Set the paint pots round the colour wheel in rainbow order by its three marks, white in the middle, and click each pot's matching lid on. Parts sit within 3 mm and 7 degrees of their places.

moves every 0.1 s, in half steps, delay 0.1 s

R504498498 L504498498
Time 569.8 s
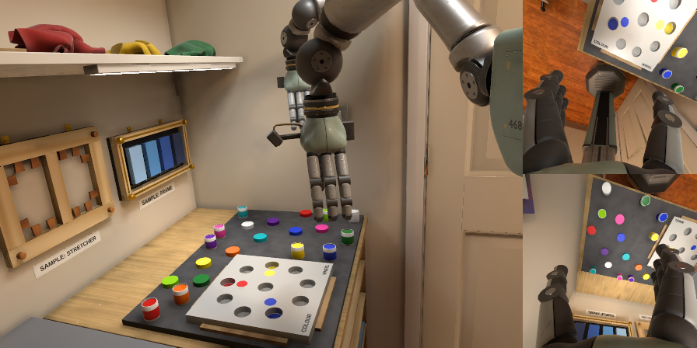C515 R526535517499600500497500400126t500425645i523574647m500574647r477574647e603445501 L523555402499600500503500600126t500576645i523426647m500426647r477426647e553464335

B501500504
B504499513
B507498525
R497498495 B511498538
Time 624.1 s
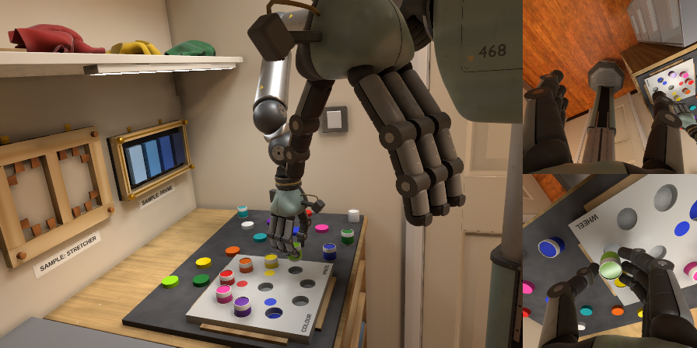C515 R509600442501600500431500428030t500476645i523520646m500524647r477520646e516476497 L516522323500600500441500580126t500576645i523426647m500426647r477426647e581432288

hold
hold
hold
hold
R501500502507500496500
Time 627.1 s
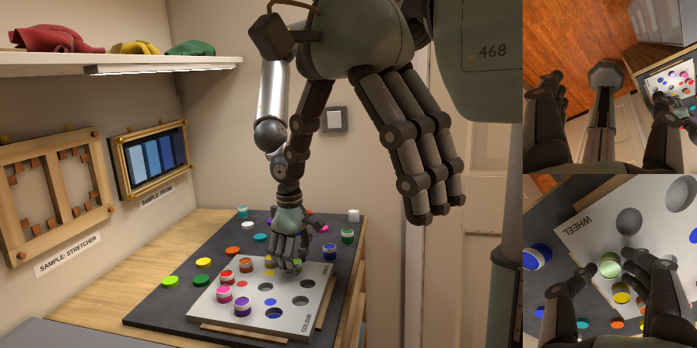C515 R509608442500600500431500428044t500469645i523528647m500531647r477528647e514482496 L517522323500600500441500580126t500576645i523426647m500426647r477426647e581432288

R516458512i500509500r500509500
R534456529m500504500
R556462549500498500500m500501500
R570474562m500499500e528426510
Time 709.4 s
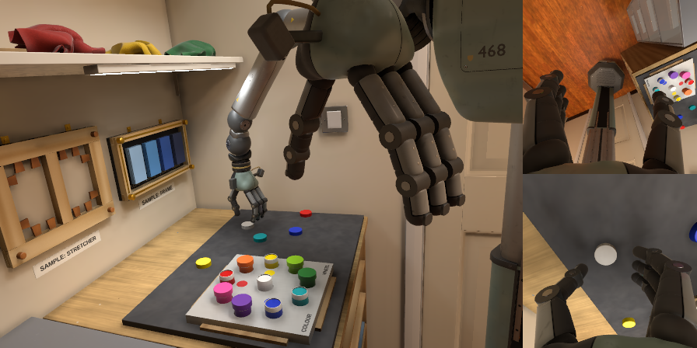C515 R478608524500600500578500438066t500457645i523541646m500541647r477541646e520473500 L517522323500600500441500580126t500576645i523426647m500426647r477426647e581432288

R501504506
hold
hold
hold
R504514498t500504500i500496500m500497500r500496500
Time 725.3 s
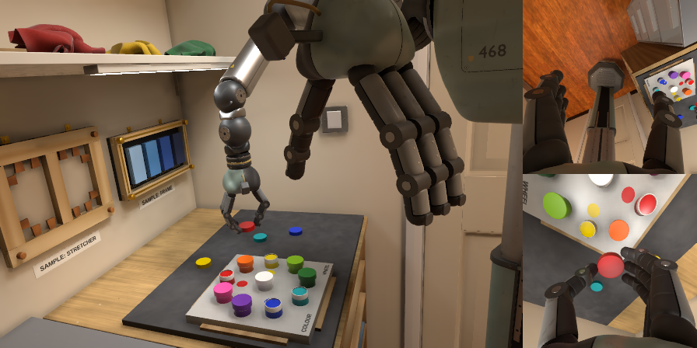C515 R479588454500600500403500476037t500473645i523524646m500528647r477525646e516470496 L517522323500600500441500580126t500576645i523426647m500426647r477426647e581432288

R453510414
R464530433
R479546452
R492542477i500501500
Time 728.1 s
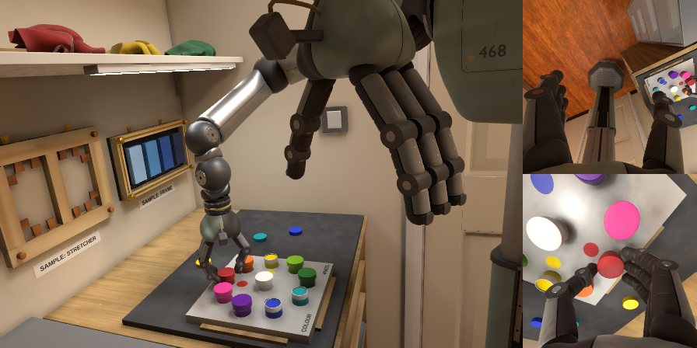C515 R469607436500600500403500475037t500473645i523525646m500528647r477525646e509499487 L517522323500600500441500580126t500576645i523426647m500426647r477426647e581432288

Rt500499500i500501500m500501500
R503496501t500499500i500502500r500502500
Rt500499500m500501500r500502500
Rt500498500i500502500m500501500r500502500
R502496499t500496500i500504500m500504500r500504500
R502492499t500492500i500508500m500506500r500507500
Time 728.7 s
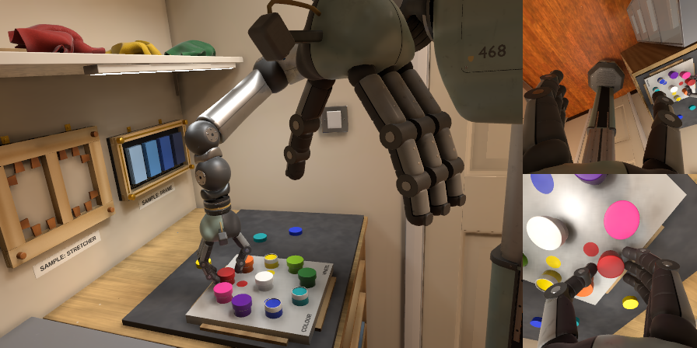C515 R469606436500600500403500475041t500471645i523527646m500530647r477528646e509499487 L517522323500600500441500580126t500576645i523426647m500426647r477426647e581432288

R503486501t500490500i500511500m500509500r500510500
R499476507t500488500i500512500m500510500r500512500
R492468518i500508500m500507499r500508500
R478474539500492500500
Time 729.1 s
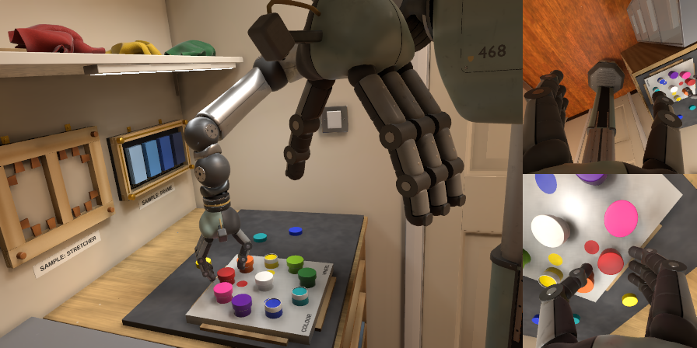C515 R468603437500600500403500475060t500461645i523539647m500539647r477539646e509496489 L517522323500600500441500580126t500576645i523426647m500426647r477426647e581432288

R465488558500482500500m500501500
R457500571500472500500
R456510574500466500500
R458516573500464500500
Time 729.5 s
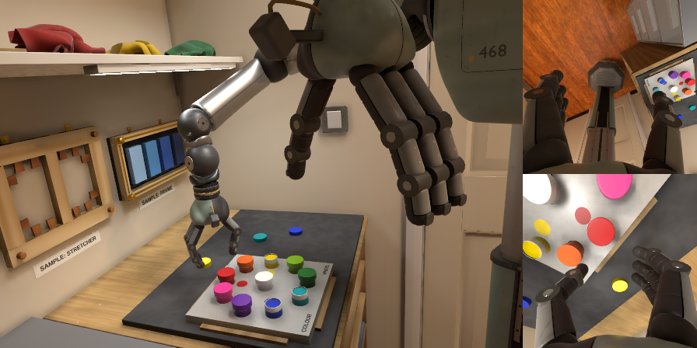C515 R460601450500600500408500460066t500457645i523541646m500542647r477541646e510492490 L517522323500600500441500580126t500576645i523426647m500426647r477426647e581432288

R460520572500464500500
R465520558501472502500
R473520547501480502500
R486516528
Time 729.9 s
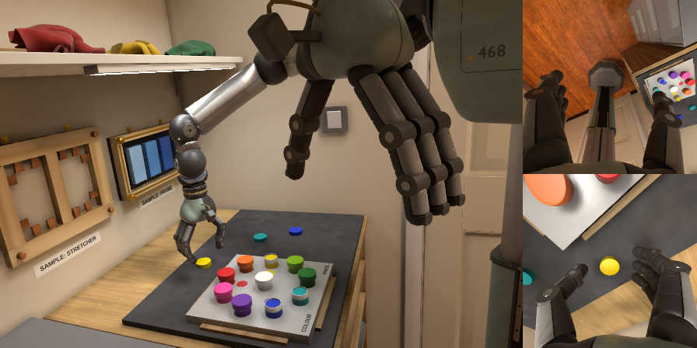C515 R451606464500600500420500440066t500457645i523541646m500542647r477541646e509496489 L517522323500600500441500580126t500576645i523426647m500426647r477426647e581432288

R494512515
hold
hold
hold
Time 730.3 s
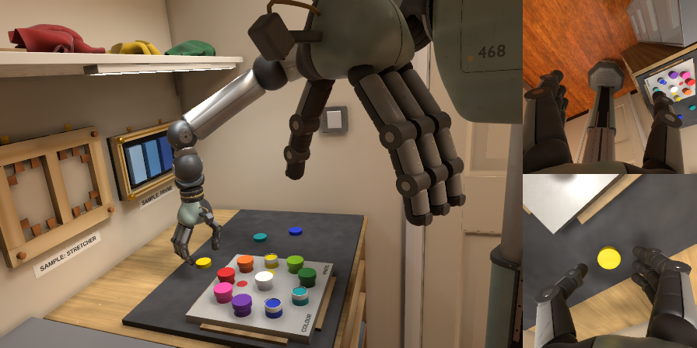C515 R449609467500600500422500438066t500457645i523541646m500542647r477541646e509497488 L517522323500600500441500580126t500576645i523426647m500426647r477426647e581432288

hold
hold
R503500501t500501500i500499500r500499500
R504512500t500504500i500496500m500496500r500496500
R504524500500498500500t500507500i500493500m500493500r500493500
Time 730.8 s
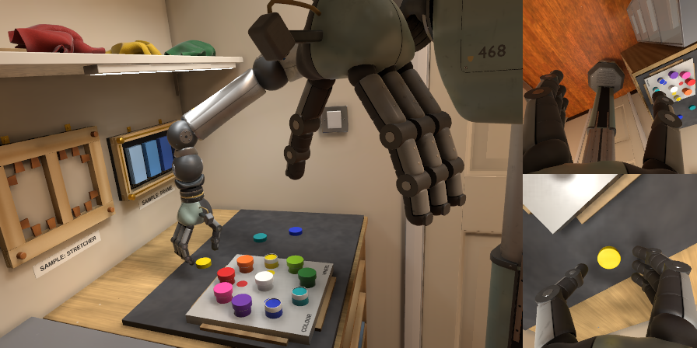C515 R449610468500600500422500438065t500458645i523540646m500541647r477540646e509498488 L517522323500600500441500580126t500576645i523426647m500426647r477426647e581432288

R504526500t500510500i500490500m500490500r500490500
R504524500t500512500i500489500m500489500r500489500
R504516500t500501500i500499500m500499500r500500501
R504508498t500505499i500498500m500497499r500498500
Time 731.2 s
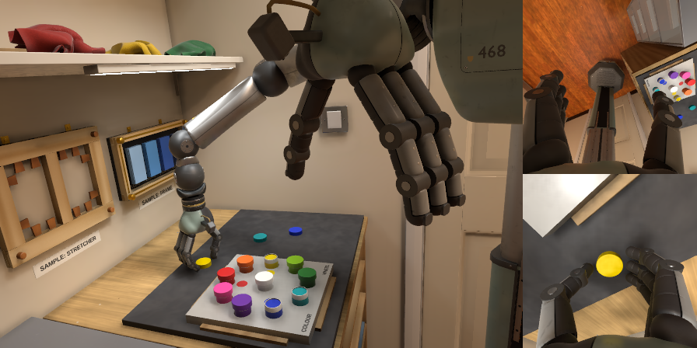C515 R449615468500600500422500437045t500468645i523530647m500530647r477530646e508502486 L517522323500600500441500580126t500576645i523426647m500426647r477426647e581432288

R504504500t500510498i500495499m500495499r500495499
Rt500515497i500491499m500492499r500493499
Rr500493499
Rt500510497i500493499m500491499r500494499
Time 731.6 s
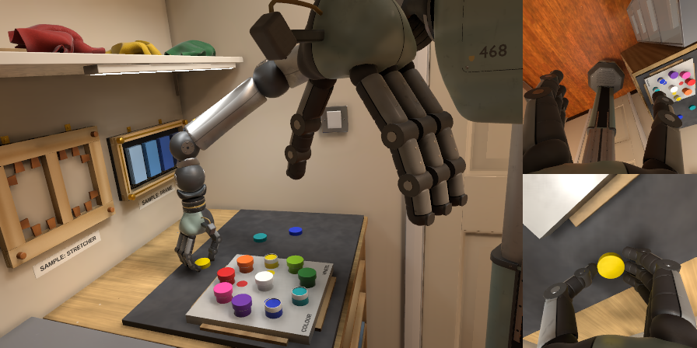C515 R449616467500600500422500437036t500474644i523524646m500529646r477525645e508502486 L517522323500600500441500580126t500576645i523426647m500426647r477426647e581432288

Rr500495499
R504500500t500508498m500492499r500497500
R504494500t500506499i500499500
R504486500t500505500i500501501r500500501
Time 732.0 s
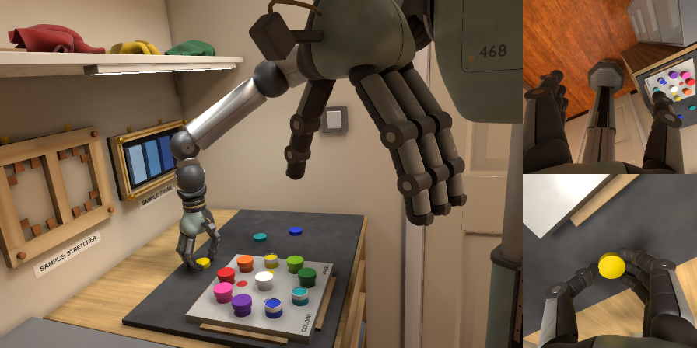C515 R449615468500600500422500437036t500475644i523520645m500530647r477521645e508502486 L517522323500600500441500580126t500576645i523426647m500426647r477426647e581432288

R510476497t500503500m500492499r500501501
R518468495t500502500i500502501m500493500r500502501
R535462490500494500500t500501499i500502500m500494499r500502500
R552460483500484500500t500500499i500502500m500495499r500503500
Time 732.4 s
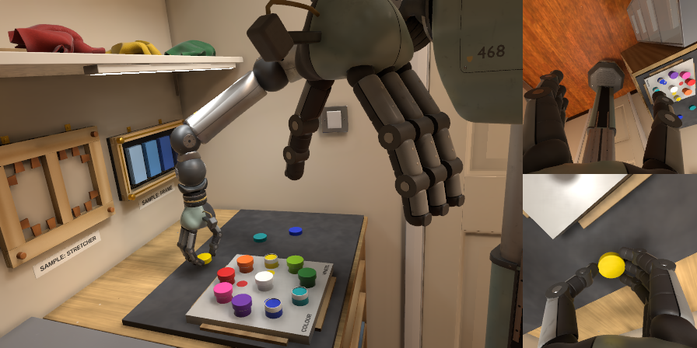C515 R453610466500600500423500436037t500474645i523522646m500529647r477522646e510495490 L517522323500600500441500580126t500576645i523426647m500426647r477426647e582432288

R565462478500474500500t500499500i500502500
R571468475500468500500
R576472472500466500500t500504500i500499500m500495499r500499500
R579474473499466498500t500507499m500494499r500498500
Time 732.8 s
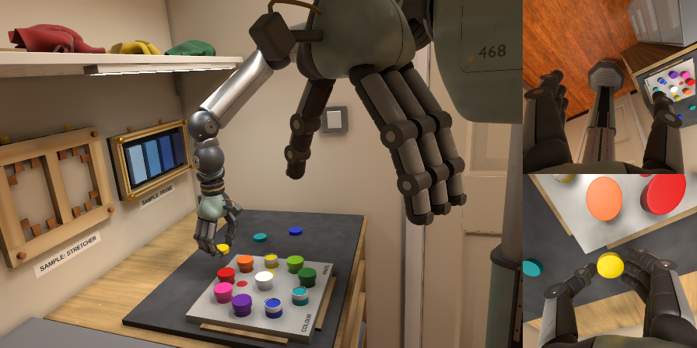C515 R468603461500600501440500420038t500472645i523524646m500528647r477524646e513481495 L517522323500600500441500580126t500576645i523426647m500426647r477426647e581432288

R577476474499466498500
R577476474500464500500i500499500
R574478473498464501500t500504499
R573482474497466499500t500502499m500495499r500501500
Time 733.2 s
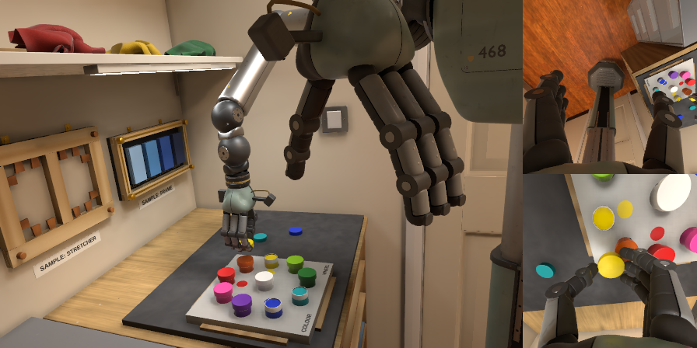C515 R484598455500600500464500407036t500474645i523522646m500528647r477523646e516471496 L517522323500600500441500580126t500576645i523426647m500426647r477426647e581432288

R561490478499474498500i500501500
R550498482500480500500t500501500
R531506490500490500500t500501500m500496499
R516510496
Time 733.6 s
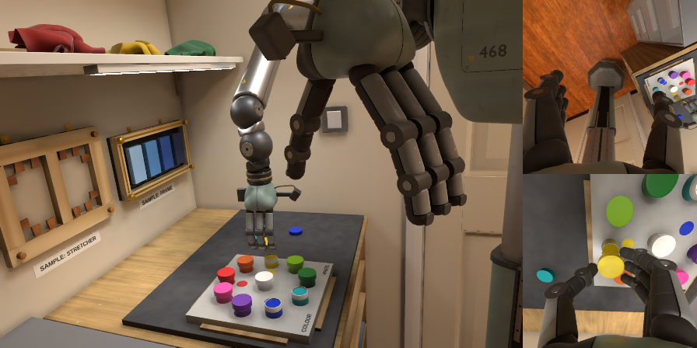C515 R494597451500600500478500402037t500473645i523523646m500528647r477524646e516469496 L517522323500600500441500580126t500576645i523426647m500426647r477426647e581432288

Rm500495499
Rt500502499
R504498498
Rt500503499
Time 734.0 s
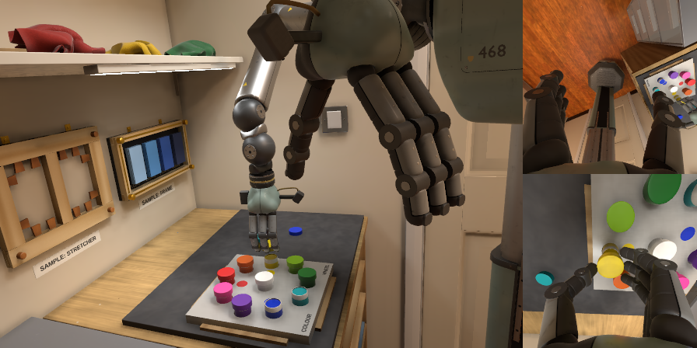C515 R495598451500600500478500402037t500472645i523523646m500528647r477524646e516470496 L517522323500600500441500580126t500576645i523426647m500426647r477426647e581432288

Rt500504499
R503498501t500505499i500499500m500495499r500499500
R503502501498500501500
R505516504488500502500
R507528508475500504500
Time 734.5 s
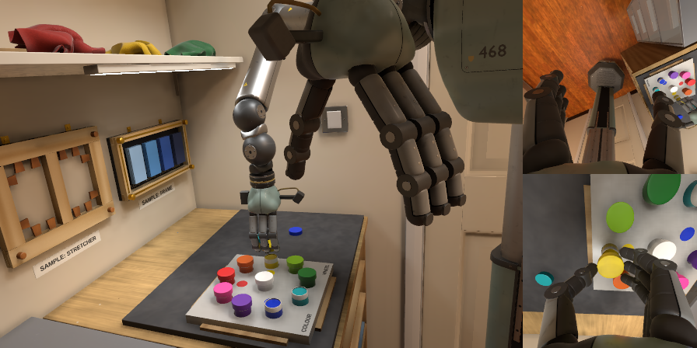C515 R495599451500600498478498402037t500473645i523523646m500528647r477523646e516469496 L517522323500600500441500580126t500576645i523426647m500426647r477426647e581432288

R506526511473500505500t500503499
R504518507477500503500t500503500i500501500r500501500
R501510497486500503500t500502500
R500504491496500502500m500496499
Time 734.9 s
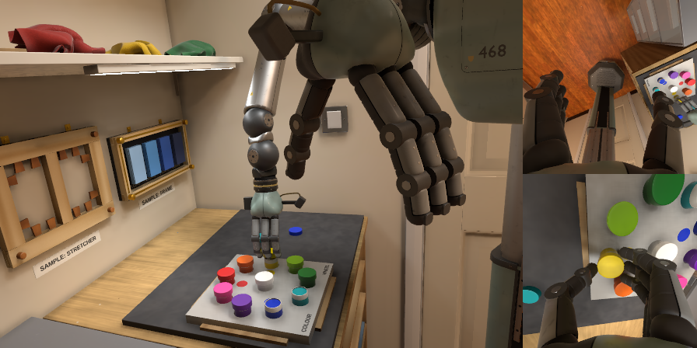C515 R495605452497598481479481404037t500473645i523523646m500528647r477523646e517467496 L517522323500600500441500580126t500576645i523426647m500426647r477426647e581432288

R501502490511500499500
R502504492521500497500
R503506496526500497500
R502506499525500496500
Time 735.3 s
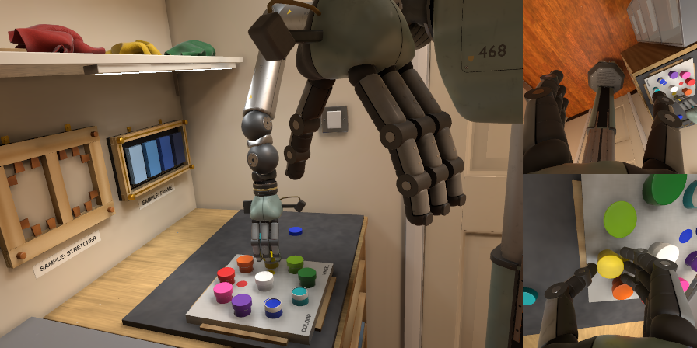C515 R495606451498600490479490403037t500472645i523523646m500527647r477524646e515473496 L517522323500600500441500580126t500576645i523426647m500426647r477426647e581432288

R502504499517500498500
hold
hold
R503498501
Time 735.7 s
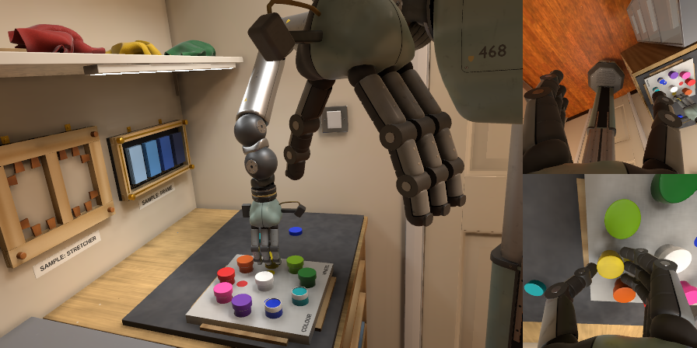C515 R495607451500600500478500402037t500472645i523523646m500528647r477524646e515477496 L517522323500600500440500580126t500576645i523426647m500426647r477426647e581432288

R503496501t500501500m500499500
Rt500499500m500501500
Ri500501500r500501500
Rt500498500i500502500m500501500r500502500
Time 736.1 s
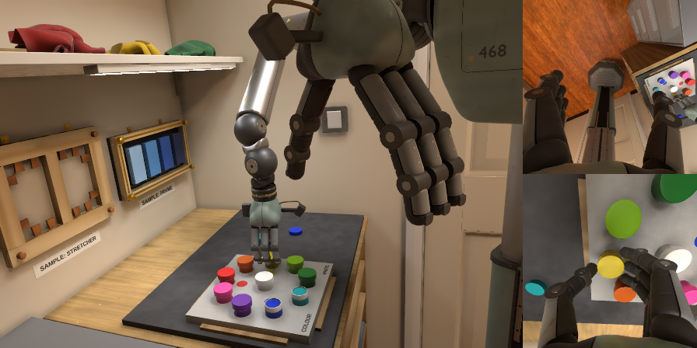C515 R495607451500600500478500402039t500472645i523523646m500529647r477524646e515477496 L517522323500600500441500580126t500576645i523426647m500426647r477426647e581432288

Rm500501500
R502492499t500496500i500504500m500503500r500504500
R503486501t500494500i500508500m500506500r500508500
R501474511t500491500i500511501m500509500r500511501
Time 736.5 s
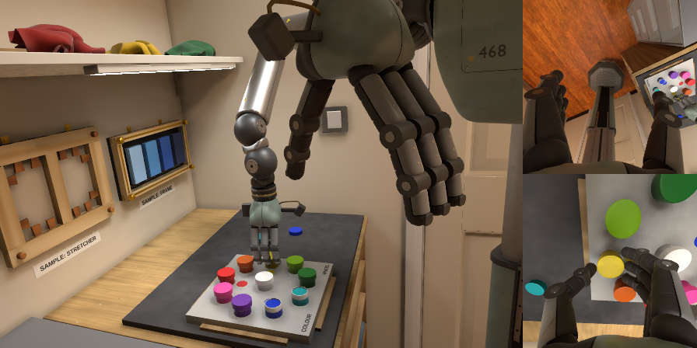C515 R495606451500600500478500402043t500469645i523526646m500531647r477527646e515476496 L517522323500600500441500580126t500576645i523426647m500426647r477426647e581432288

R499466528t500489500i500513501m500511500r500512501
R495472557500498500500t500490500i500510500r500510500
R490486585500496500500m500504500
R486502601498494501500
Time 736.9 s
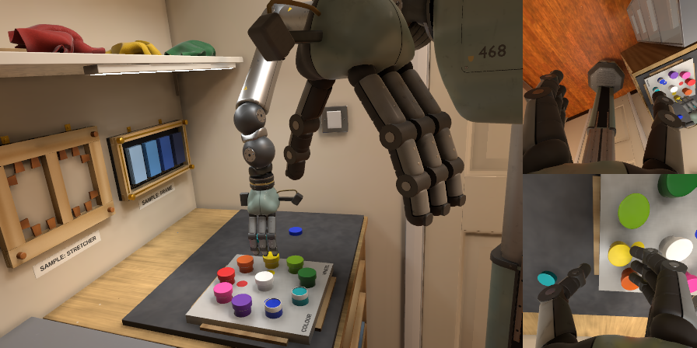C515 R494600460500600500479500402064t500459645i523540647m500541647r477540647e517464496 L517522323500600500441500580126t500576645i523426647m500426647r477426647e581432288

R488512604498494501500
R486516608500494500500
R486518601500492500500
R488518591500494500500
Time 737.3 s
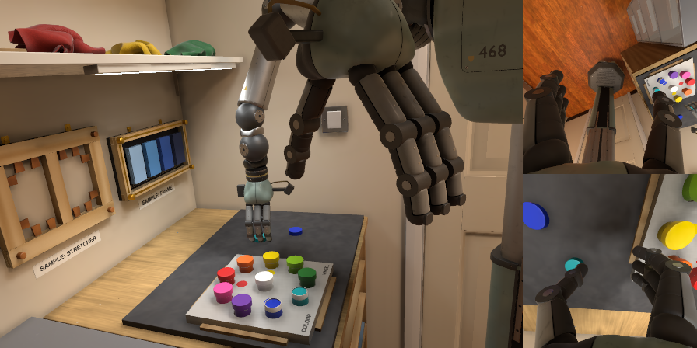C515 R490603483500600500484500401067t500457645i523541646m500542647r477541646e518461496 L517522323500600500441500580126t500576645i523426647m500426647r477426647e581432288

R493520579500496500500
R496518555
R499516528
R501508511
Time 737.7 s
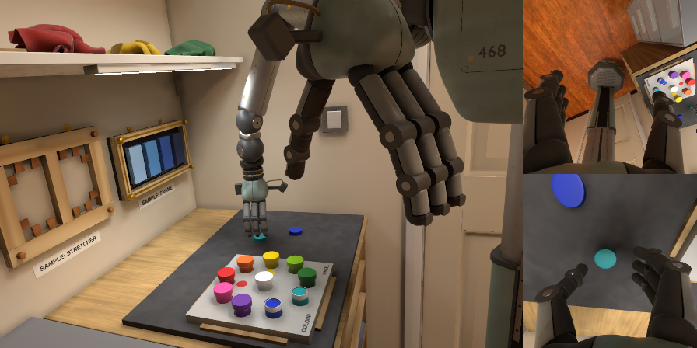C515 R488608498500600499487499401067t500457645i523541646m500542647r477542646e517465496 L517522323500600500441500580126t500576645i523426647m500426647r477426647e581432288

hold
hold
hold
hold
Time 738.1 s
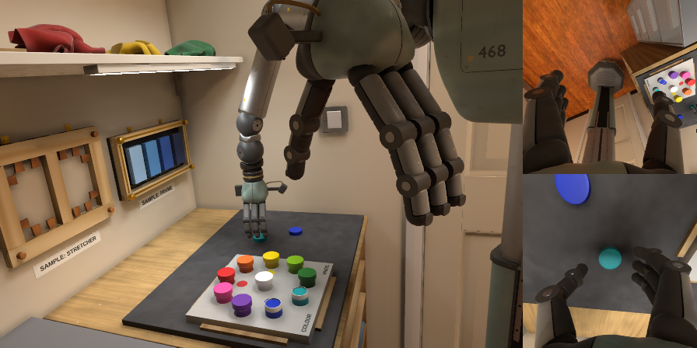C515 R488609499500600500487500401067t500457645i523541646m500542647r477542646e517465496 L517522323500600500441500580126t500576645i523426647m500426647r477426647e581432288

R502512499t500502500i500498500m500498500r500498500
R504526498t500505500i500495500m500495500r500495500
R504530498t500509500i500491500m500491500r500491500
R502524499t500511500i500489500m500489500r500489500
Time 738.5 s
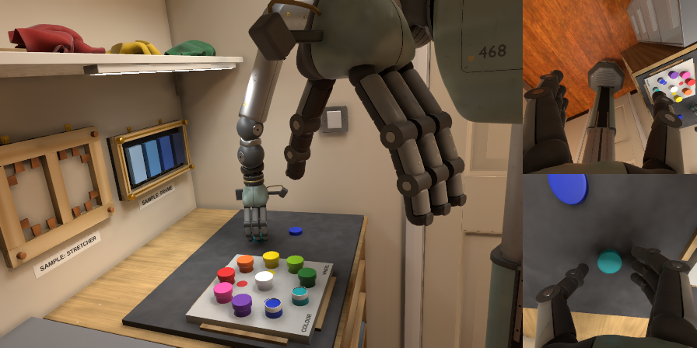C515 R488613499500600500487500401059t500460645i523537646m500537647r477537646e517470497 L517522323500600500441500580126t500576645i523426647m500426647r477426647e581432288

R502516499t500512500i500488500m500489500r500488500
R504508498t500503500i500499500m500499500r500499500
R504504498t500508498i500497499m500496499r500497499
Rt500513497i500494499m500493499r500494499
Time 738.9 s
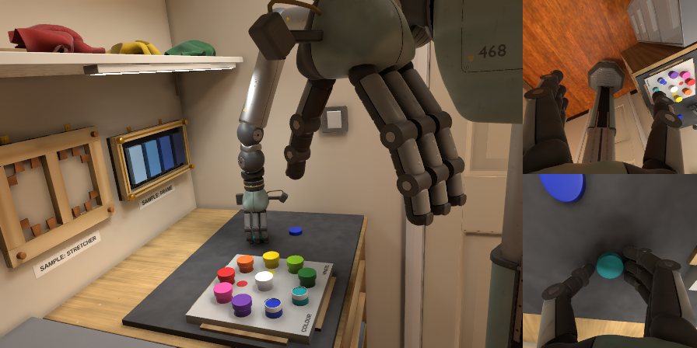C515 R488615499500600500487500401044t500468645i523529646m500530647r477530646e516472497 L517522323500600500441500580126t500576645i523426647m500426647r477426647e581432288

Rt500515497i500492499m500492499r500492499
R503502501500500500500t500511497m500492499
Rt500510498i500495500m500490499r500495500
R503500501t500507498m500491499
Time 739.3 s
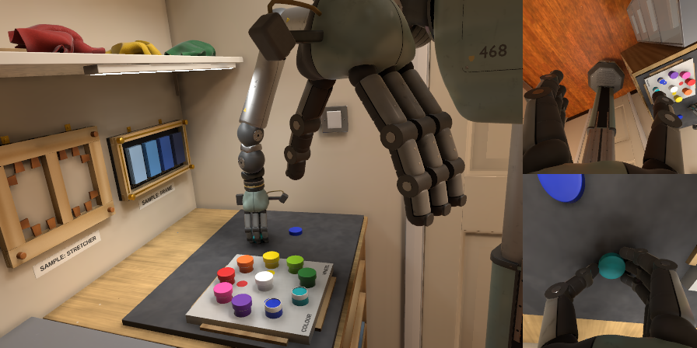C515 R488616499500600500487500401036t500475644i523522646m500529646r477522645e516472497 L517522323500600500441500580126t500576645i523426647m500426647r477426647e581432288

R503494501t500504499i500499500m500492499r500499500
R504486498t500499501i500503501m500494500r500503501
R504470491
R507456480t500499501i500503501r500503501
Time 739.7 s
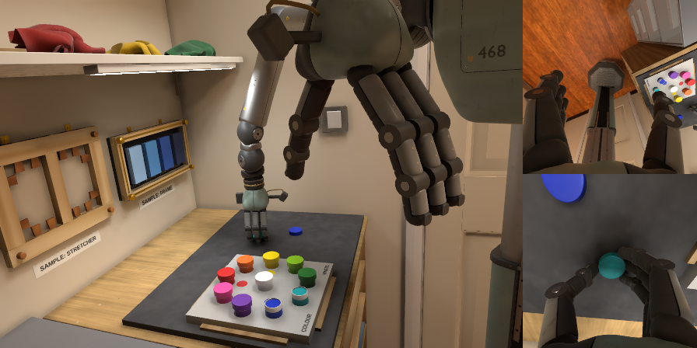C515 R488613498500600500487500401037t500474645i523522646m500529647r477523646e517469497 L516522323500600500441500580126t500576645i523426647m500426647r477426647e581432288

R513450457500496500500i500502500m500496499r500502500
R521450429500494500500i500502500
R525460411500490500500t500501499e510476501
R525474404500486500500r500501500
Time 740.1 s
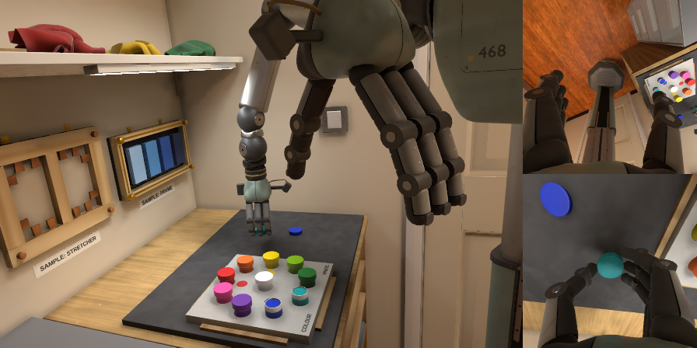C515 R491603484500600500491500400038t500472645i523524647m500528647r477524646e519460496 L517522323500600500441500580126t500576645i523426647m500426647r477426647e581432288

R526484402500486500500
R526486402500486500500t500503500i500499500r500499500
R527486399500486500500t500506499i500498500m500496500
R528486401500486500500i500498499m500495499r500498499
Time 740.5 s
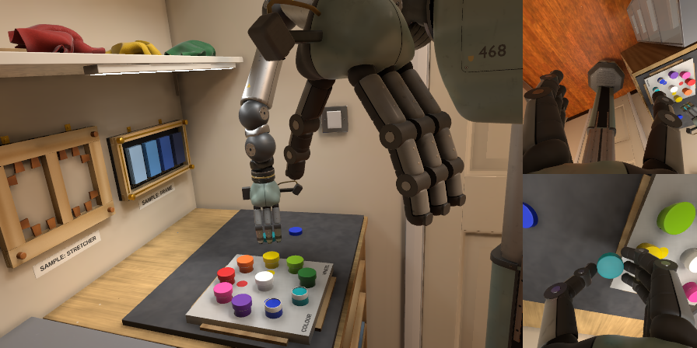C515 R497600462500600500502500400037t500473645i523524647m500528647r477524646e518463496 L517522323500600500441500580126t500576645i523426647m500426647r477426647e581432288

R528488401500484500500m500494499r500498500
R527488399500484500500t500504499i500499500m500494499r500499500
R526486402500486500500t500502499
R526486402500486500500i500501500m500495499r500501500
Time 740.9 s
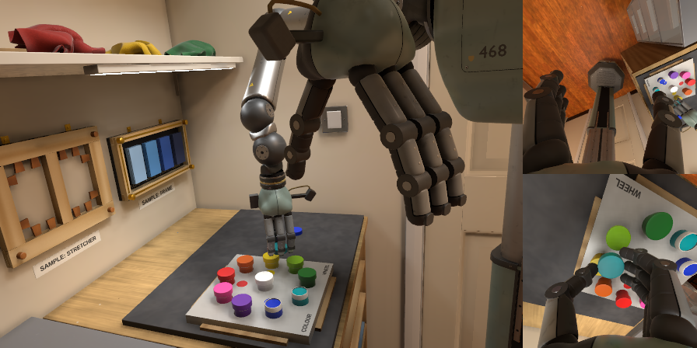C515 R502597440500600500514500401037t500473645i523523646m500528647r477523646e514476495 L517522323500600500441500580126t500576645i523426647m500426647r477426647e581432288

R525488400500486500500t500501500i500501500
R527490399500486500500m500496499
R525494411500488500500
R520502428500492500500m500496499e474580444
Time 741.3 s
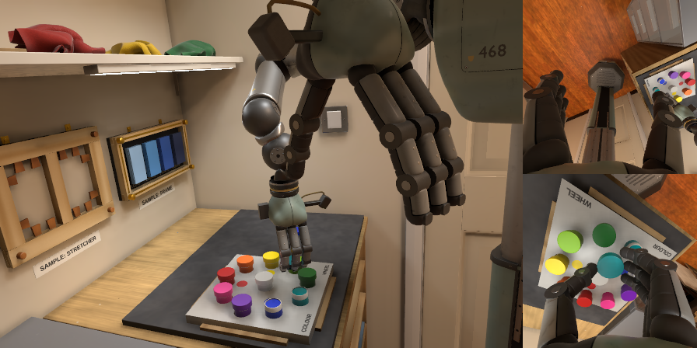C515 R507595419500600499524500403037t500472645i523523646m500528647r477524646e509500488 L517522323500600500441500580126t500576645i523426647m500426647r477426647e581432288

R514510451t500503499e478548455
R509514475e487526473
R508510493e495510487
hold
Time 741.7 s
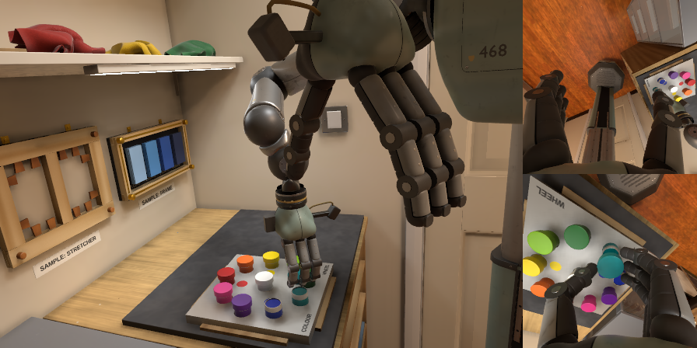C515 R509598411500600500525500403037t500473645i523523646m500528647r477524646e506507481 L517522323500600500440500580126t500576645i523426647m500426647r477426647e581432288

R503498501500500500500
Rm500495499
R504498498t500503499
hold
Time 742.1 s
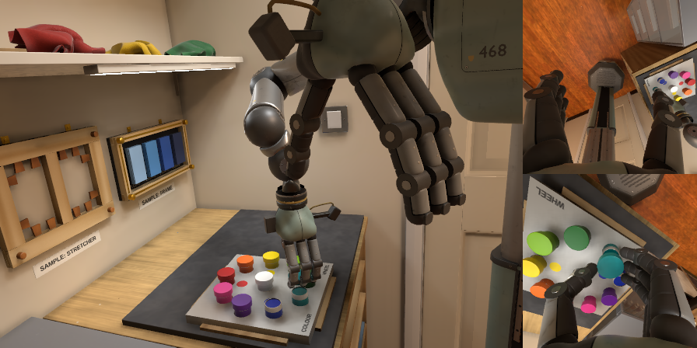C515 R509598412500600500525500403037t500473645i523523646m500528647r477524646e506507481 L517522323500600500441500580126t500576645i523426647m500426647r477426647e581432288

R504502500497500499500
R505516504488500495500i500499500r500499500
R502528508478500494500t500504499
R498526508476500493500
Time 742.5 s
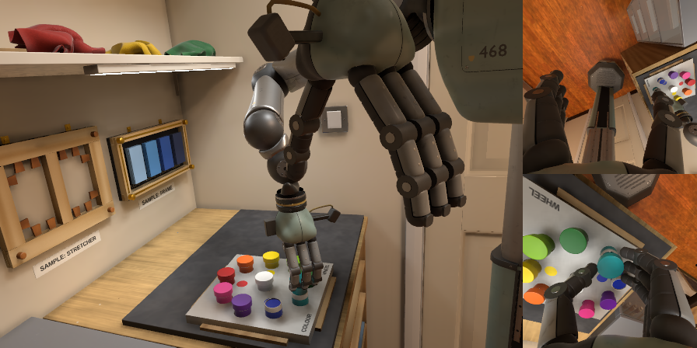C515 R509602412503600492525491404037t500473645i523523646m500528647r477523646e509502486 L517522323500600500440500580126t500576645i523426647m500426647r477426647e581432288

R498518505478500494500
R501510497487500498500
R504504491t500503500
R506504490509500504500
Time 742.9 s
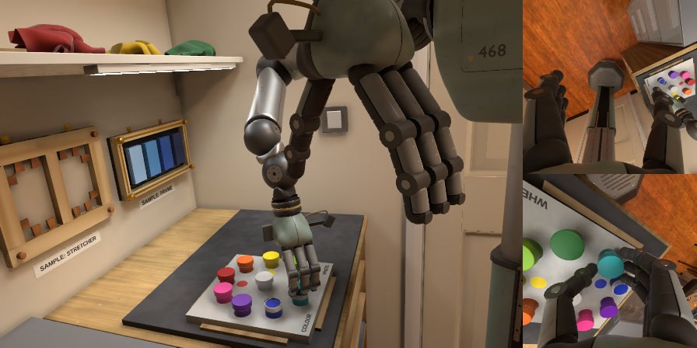C515 R509605412506598482525481405037t500473645i523522646m500528647r477523646e511498490 L517522323500600500441500580126t500576645i523426647m500426647r477426647e581432288

R505504493520500507500i500501500r500501500
R503506496524500507500
R502506499523500508500t500503499m500496499
R502502499515500506500
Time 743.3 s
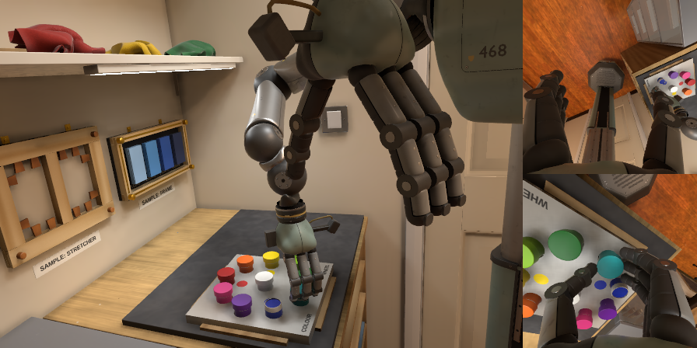C515 R509606411501600497525497403037t500472645i523523646m500527647r477524646e508509482 L517522323500600500440500580126t500576645i523426647m500426647r477426647e581432288

hold
R503498501503500501500
hold
Rt500504499
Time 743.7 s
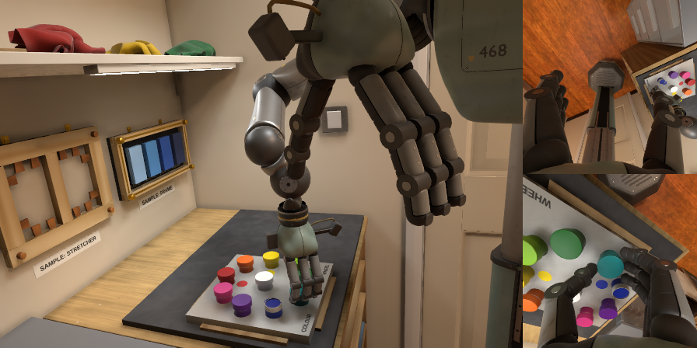C515 R509606411500600500525500403037t500472645i523523646m500527647r477524646e507511480 L517522323500600500441500580126t500576645i523426647m500426647r477426647e581432288

Rt500503499m500497499
Rt500501500m500499500
Rt500499500m500501500
R503496501i500501500r500501500
Rt500498500i500502500m500501500r500502500
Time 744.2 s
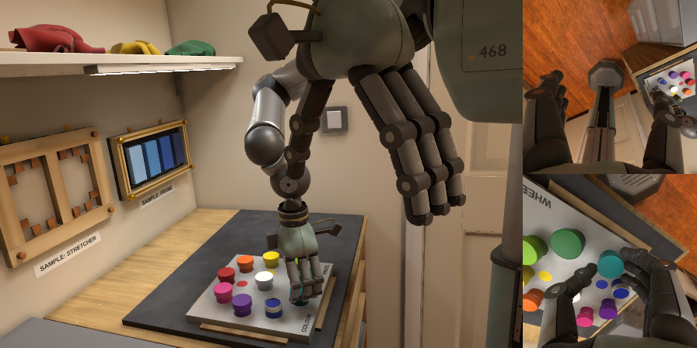C515 R509606411500600500526500403039t500472645i523524646m500529647r477524646e507511480 L517522323500600500441500580126t500576645i523426647m500426647r477426647e581432288

Ri500502500m500501500r500502500
Rt500496500i500504500m500503500r500504500
R504492498t500493500i500508500m500506500r500508500
R503486501t500490500i500511500m500509500r500511500
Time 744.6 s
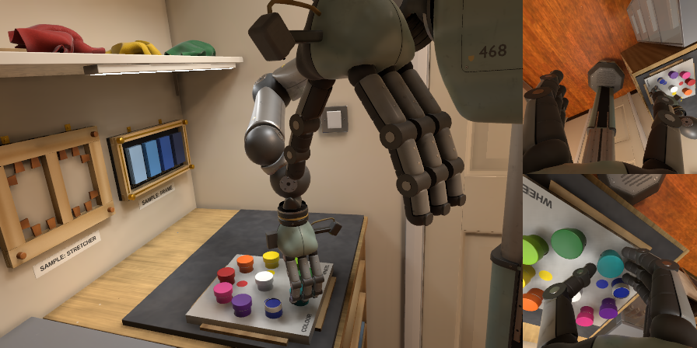C515 R509606411500600500526500403045t500468645i523528646m500532647r477528646e507511480 L517522323500600500441500580126t500576645i523426647m500426647r477426647e581432288

R504474511t500489500i500513500m500511500r500512500
R504466525t500491500i500510500r500510500
R507468555m500504499
R509478584
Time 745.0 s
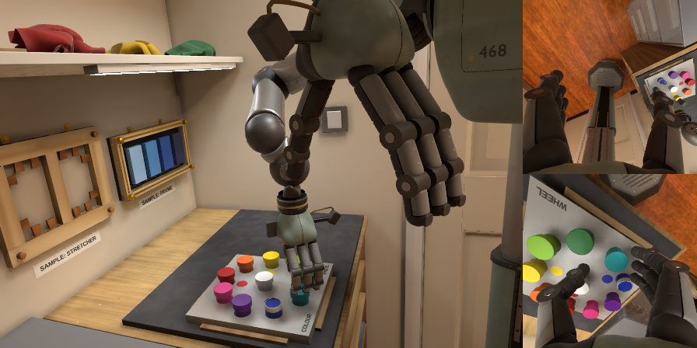C515 R509600418500600500525500403065t500458645i523540646m500542647r477540646e508502486 L517522323500600500441500580126t500576645i523426647m500426647r477426647e581432288

R509490600
R512502601
R510506602
R509508600
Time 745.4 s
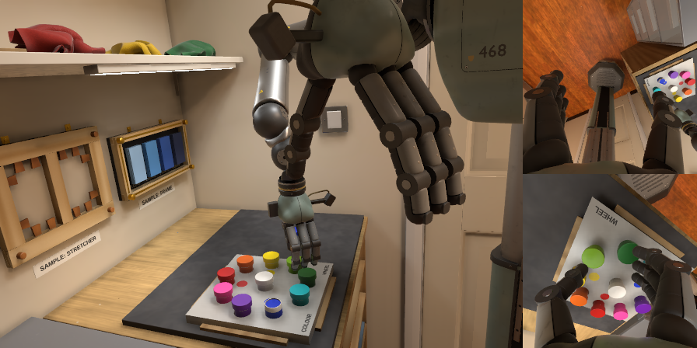C515 R511600440500600500526500403066t500457645i523541646m500541646r477541646e515477496 L517522323500600500441500580126t500576645i523426647m500426647r477426647e581432288

R510508602
R511508603498502501500
R509508604
R510508602
